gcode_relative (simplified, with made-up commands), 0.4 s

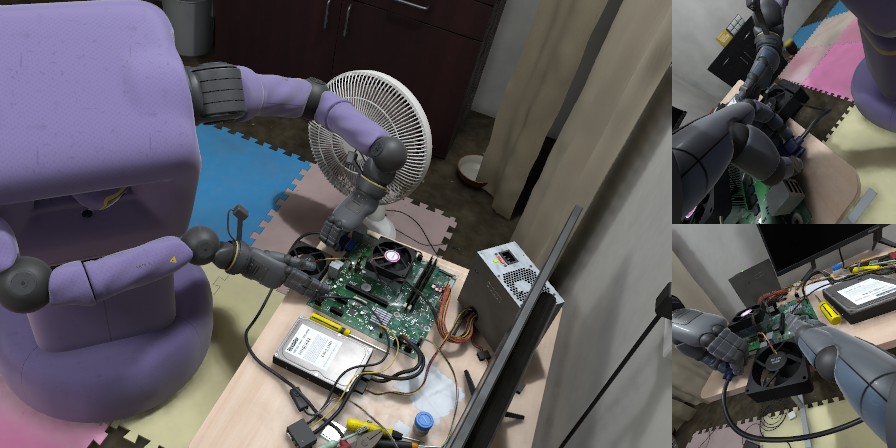R 396 361 19, -41 78 -48, 90 41 -11, 27, tips 51 88 63, 26 131 83, 7 131 83. L 362 468 20, 1 0 -100, -50 87 0, 26, tips 19 -19 106, 26 -61 106, 7 -61 106. Camera 1174 1 984, -62 35 -70, 37 92 13

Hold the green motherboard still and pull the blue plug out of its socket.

T1 G91 G1 X0.4 Y0.6 Z-0.6 A0.0 B0.0 C0.0 S23.0
T1 M100 (middle) 0.0 -1.5 1.3
T2 G91 G1 X-4.7 Y-3.7 Z-0.2 A0.0 B0.0 C-2.4 S9.0
